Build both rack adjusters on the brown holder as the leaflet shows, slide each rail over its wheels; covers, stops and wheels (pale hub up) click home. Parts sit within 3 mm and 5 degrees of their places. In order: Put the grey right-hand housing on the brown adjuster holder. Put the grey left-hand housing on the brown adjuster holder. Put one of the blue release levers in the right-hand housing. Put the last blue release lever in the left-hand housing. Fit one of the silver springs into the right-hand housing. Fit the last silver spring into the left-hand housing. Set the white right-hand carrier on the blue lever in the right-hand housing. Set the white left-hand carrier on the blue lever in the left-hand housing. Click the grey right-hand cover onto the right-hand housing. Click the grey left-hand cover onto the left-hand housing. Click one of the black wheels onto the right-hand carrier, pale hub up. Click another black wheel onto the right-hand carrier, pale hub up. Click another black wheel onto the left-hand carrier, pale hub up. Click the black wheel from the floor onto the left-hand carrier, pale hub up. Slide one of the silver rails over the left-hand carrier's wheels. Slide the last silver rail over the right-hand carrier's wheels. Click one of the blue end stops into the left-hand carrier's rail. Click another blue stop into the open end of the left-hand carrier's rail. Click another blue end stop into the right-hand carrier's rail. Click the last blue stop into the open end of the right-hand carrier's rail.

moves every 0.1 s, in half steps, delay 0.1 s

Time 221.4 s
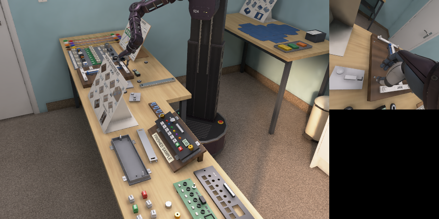C533 R431704692499600500401499512026t513520604i520559606m506559605r492534555l482533550e451630750

hold
hold
hold
hold
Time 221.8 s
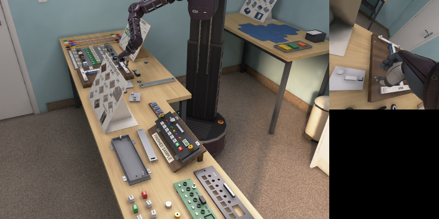C533 R429705692500600500401500512026t513520604i520559606m506559605r492534555l482533550e450630750

hold
hold
hold
B503505508
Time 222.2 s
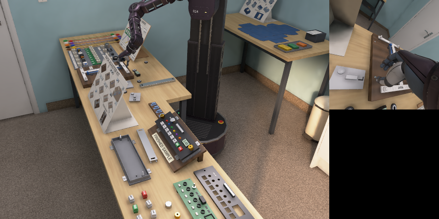C533 R429704691500600500401500512026t513520604i520559606m506559605r492534555l482533550e450630750

B507516523
B512528541
B516537554
B518541560
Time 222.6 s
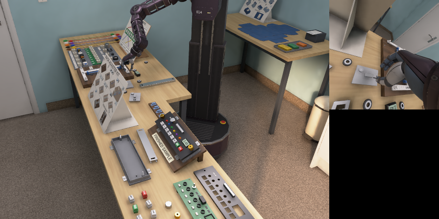C533 R445704670500600500400500501026t513520604i520559606m506559605r492534555l482533550e459630729

B517541559
B515534550
B510523535
B505511516
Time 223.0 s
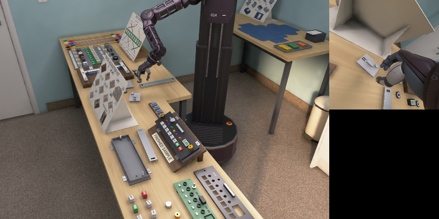C533 R469704642500600501401500487026t513520604i520559606m506559605r492534555l482533550e472630707

hold
hold
hold
hold
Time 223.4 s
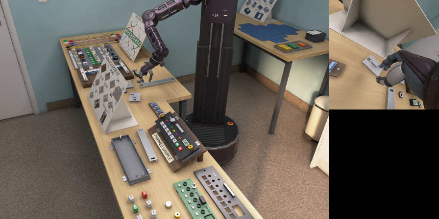C533 R470704641500600500401500486026t513520604i520559606m506559605r492534555l482533550e476630702

hold
hold
hold
R482502497500504500500
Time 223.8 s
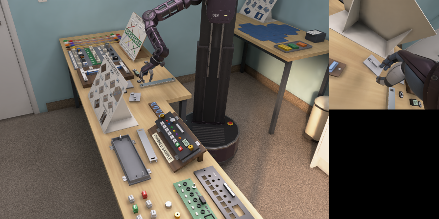C533 R470704640500600500401500486026t513520604i520559606m506559605r492534555l482533550e476630702

R462504490500508500500
R441506481500510500500
R428510481500512500500
R437518484500512500500
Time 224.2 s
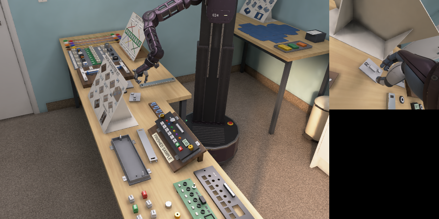C533 R461705638500600500400500492026t513520604i520559606m506559605r492534555l482533550e476630701

R457524489498508501500
R478528494499504502500
R493528498
R502518501
